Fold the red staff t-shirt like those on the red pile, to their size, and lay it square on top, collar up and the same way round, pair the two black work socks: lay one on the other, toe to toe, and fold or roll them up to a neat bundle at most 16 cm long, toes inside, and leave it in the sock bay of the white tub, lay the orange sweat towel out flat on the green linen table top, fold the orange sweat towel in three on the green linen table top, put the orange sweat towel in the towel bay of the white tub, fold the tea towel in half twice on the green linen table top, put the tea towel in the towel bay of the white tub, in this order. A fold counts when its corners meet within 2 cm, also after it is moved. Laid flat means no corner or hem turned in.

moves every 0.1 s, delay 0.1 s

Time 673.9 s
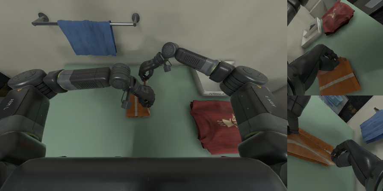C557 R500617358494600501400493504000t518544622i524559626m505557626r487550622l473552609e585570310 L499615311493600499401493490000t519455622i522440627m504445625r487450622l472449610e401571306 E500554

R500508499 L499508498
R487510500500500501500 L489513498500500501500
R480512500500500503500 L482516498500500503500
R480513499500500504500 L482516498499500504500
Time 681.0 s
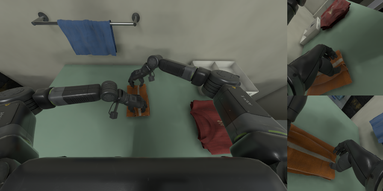C557 R485633358497600501400497504037t514521624i521573625m504573625r487573622l472576609e571577313 L488634311504600500401504491036t515479624i521428626m504427625r487427622l472425609e387579293 E500554

L507496499
L504498499
hold
L501499499
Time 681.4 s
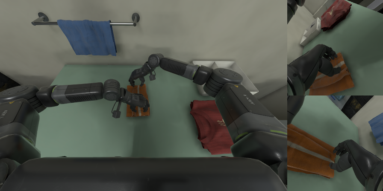C557 R485632358497600501400497504037t514521624i521573625m504573625r487573622l472576609e572575313 L491633311503600500400503491037t515479624i521427626m504427625r487427622l472425609e389579295 E500554

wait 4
L500499498
hold
L501499498
hold
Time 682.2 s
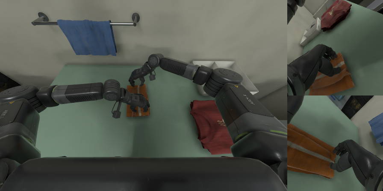C557 R485632358497600501400497504037t514521624i521573625m504573625r487573622l472576609e572575313 L491632311503600500401503491037t515479624i521427626m504427625r487427622l472425609e389579295 E500554

hold
L500499499
R500500500t501503500r500498500l500498500 L498500499t500497500i500502500m500501500r500502500l500502500
R499501501t501507499i500498500m500498500 L494503500t501492499i500505499m500502499
R497504501t500503500i500499500r500497500 L491506501t500499500i500501500m500501500r500504500l500503500
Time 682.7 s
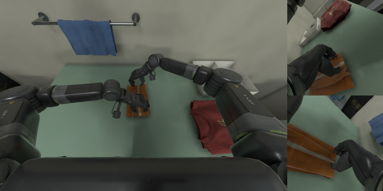C557 R485632358497600501400497504037t515521624i521573625m504573625r487573622l472575609e572575313 L491632311503600500400503491036t515479624i521428626m504427625r487427622l472425609e389579295 E500554

R496507501t500503500r500497500l501497500 L490509500500500499500t500492498i500505499m500503499
R497509500t501512497i500494499m500497499r500498500 L493510499t500501500i500501500m500501500
R499510499t500499500i500499500m501500500l500498500 L496511499t500497500i500502500
R501510499t500506499i500497500m500497500 L499511500t501491498i500505499m500502500r500504500l500505500
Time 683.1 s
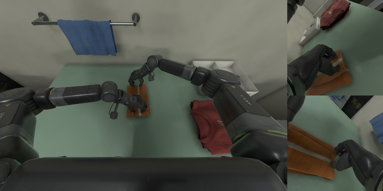C557 R484635359497600501400497504027t515528624i521570625m504571625r487569622l473572609e570577313 L488636311504600500401504491026t515472623i521432625m504430625r487431622l472428609e387580292 E500554

R503511499t499493502i500500501m500499501 L501510500t500501500i500499500m500500501r500501500l500502500
R503510499m500499500 L502509499t499505501m500501500r500499500l500499500
R502509499 L501508498t499507502
R502507499t500498500 L501507499m500501500
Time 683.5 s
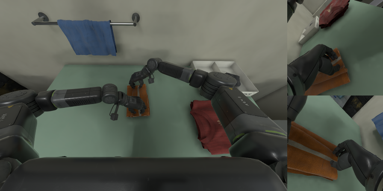C557 R484639359497600501400497504027t515527624i521568625m504569625r487569622l472571609e569580313 L487640311504600500401504491025t515472623i521432625m504430625r487432622l472430609e387582292 E500554

R501506499 L500506499
R501505499i500501500 L500504499t500503500
Li500499501
Ri501501500 Lt500504501
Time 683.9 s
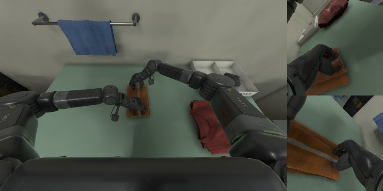C557 R484641359497600501400497504028t515525624i521568625m504569625r487569622l472571609e569581312 L488642311505600500401505491026t515473624i521432625m504431625r487431622l472429609e387583292 E500554

hold
Rt501499500i501502500m500500501 Li500498500
R501501499i500502500 L499503499500500499500t501504501
R502498499 L498502499501500493500t501505501
R502494499t500496500i500505500m500503500r500503500l500503500 L497500499501500488500t501508501i500495501m499497501r500497500l500498500
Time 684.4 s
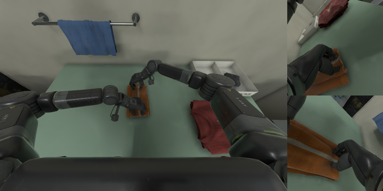C557 R484641359497600501400497504029t515525624i521568625m504569625r487569622l472571609e569581312 L488642311506600501401506491027t515474624i521432625m504431625r487431622l472429609e387583292 E500554

R504492499i500505501m500503500 L498500499501499487500t500509501i500493501m499495501l500497500
R507491499t500495500i500505501m500504500r500503500l500503500 L500500500501499491500m499496500
R510493499t500496500i500505501m500504500r500503500l500503500 L503501500t500513500i500496500m500495500r500496500l500495500
R512496499i500502500r500503500l500503500 L504501499500500501500t500511500i500501499m501499499r500498500l500499500
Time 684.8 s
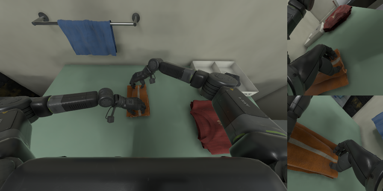C557 R486639359497600501400497504038t515521624i521574626m504573626r487573622l472575609e571580312 L488641311520598502402520490035t515477624i521426626m503427626r487428622l472426609e383583286 E500554

R511501499t500498500r500503500l500503500 L506503499499500506500t500515500i500496500m501495500r500494500l500494500
R509505499 L505503499499500509500t500515500i500496500
R505507498m500501500 L504504500499500510500t501514500
R502507499500500499500 L502504499499500509500
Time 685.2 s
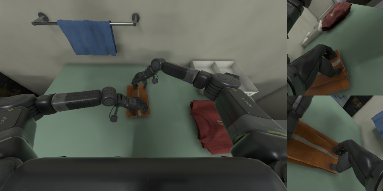C557 R490640359497600501400497504042t515518624i521576626m504575626r487576622l472578609e573580311 L490641311512599502401512490047t515484624i521422626m504422625r487422622l472419610e385584289 E500554

R500505499 L501504499499500508500
R500504499i500499500m500499500r500498500l500498500e498499501 L499504499499500506500t500502501i500502500m500502500r500502500l500502500
R502503499500500501500t500506499i500496499m500498499r500494500l500494500e501500500 L500503499499500504500t500494500i500504499r500507500l500507500
R503502499500500502500t501514498i500492499m500496499 L501502499t501484498i500508499m500504499
